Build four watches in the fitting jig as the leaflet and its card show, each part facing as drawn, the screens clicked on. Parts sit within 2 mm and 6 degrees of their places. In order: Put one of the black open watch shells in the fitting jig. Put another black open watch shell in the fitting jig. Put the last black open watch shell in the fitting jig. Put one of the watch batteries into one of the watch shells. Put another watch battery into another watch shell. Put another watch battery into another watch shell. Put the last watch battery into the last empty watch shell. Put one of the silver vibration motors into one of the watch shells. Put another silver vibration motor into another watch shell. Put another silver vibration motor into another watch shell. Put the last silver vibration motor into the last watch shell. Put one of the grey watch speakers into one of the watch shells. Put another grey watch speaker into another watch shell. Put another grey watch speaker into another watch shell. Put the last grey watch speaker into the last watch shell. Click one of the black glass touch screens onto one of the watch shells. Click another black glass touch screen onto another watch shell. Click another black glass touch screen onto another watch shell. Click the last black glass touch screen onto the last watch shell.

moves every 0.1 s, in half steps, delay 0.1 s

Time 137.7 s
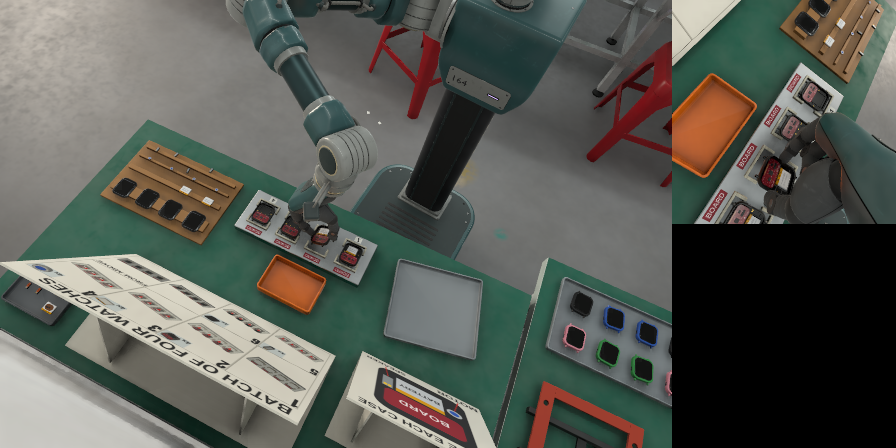C561 R508693351536590474418544537020t515523624i515571625m506545563r490542556l478542551e478624427

hold
hold
hold
R502500501
R504502501
R504502501
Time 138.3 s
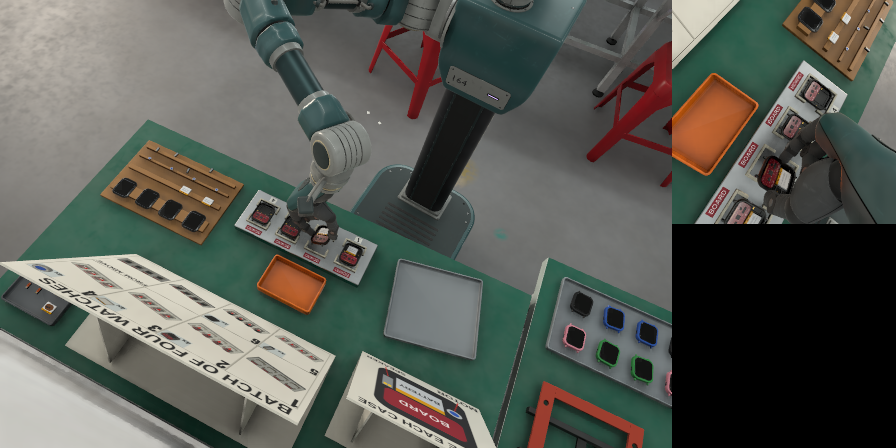C561 R508693351538588473419546536020t515523625i515571625m506545563r490542556l478542551e478624428

R502502501
R502504501e499498502
R502504501e503496497
R504502499508500509500
R507500498513500519500
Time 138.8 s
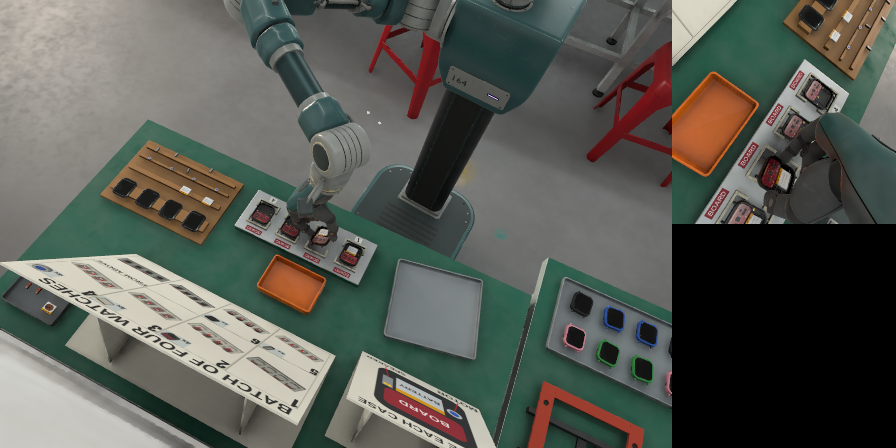C561 R508694351538588473419546537020t515523625i515571625m506545563r490542556l478542551e478624428

R508502496519500527500
R507504498522500530500
R507502498522500530500
R507502498522500530500
R507502498521500527500
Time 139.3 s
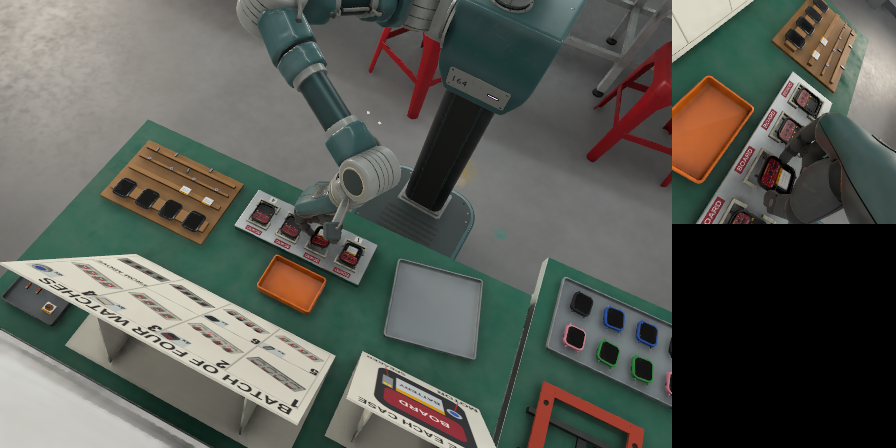C561 R508696351517598489411520542020t515523625i515571625m506545563r490542556l478542551e486620414

R507504498516500522500
R504504499508500513500
R502504501
hold
R504502501
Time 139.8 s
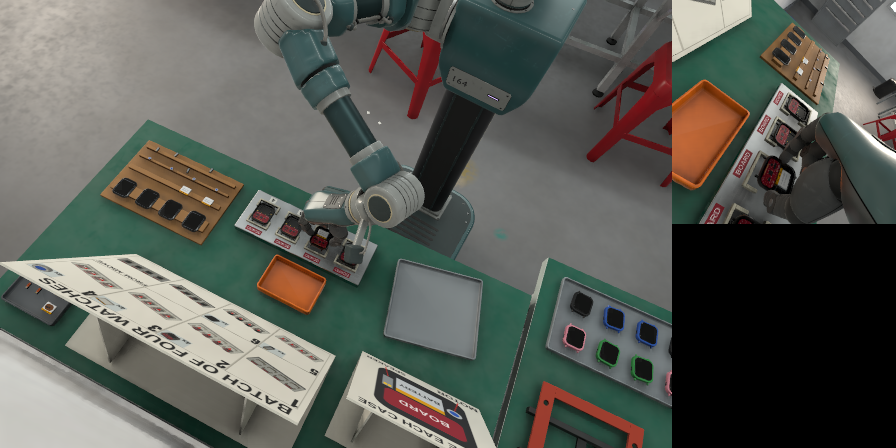C561 R508697351500600501410500544020t515523625i515571625m506545563r490542556l478542551e494619405

R504502501
hold
R502500501
hold
R502500501
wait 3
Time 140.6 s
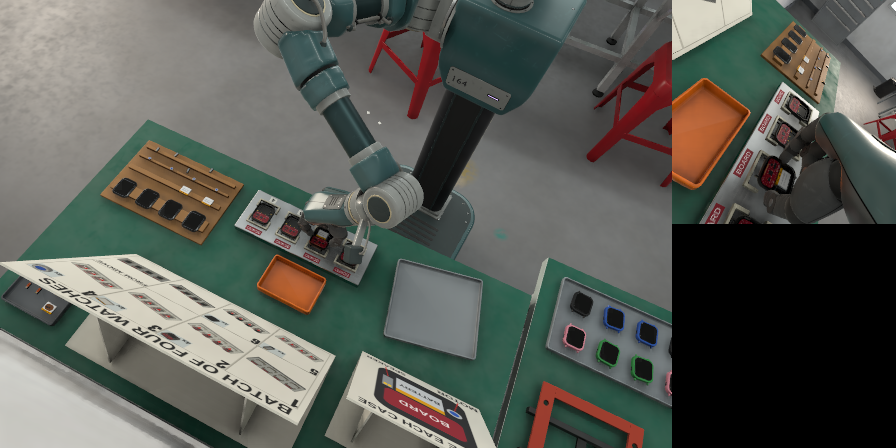C561 R508697351501600500410500544020t515523625i515571625m506545563r490542556l478542551e494620405

hold
R504500501
hold
R502502501
R502504501
R502506501
R502508501
R502508501
R504506501
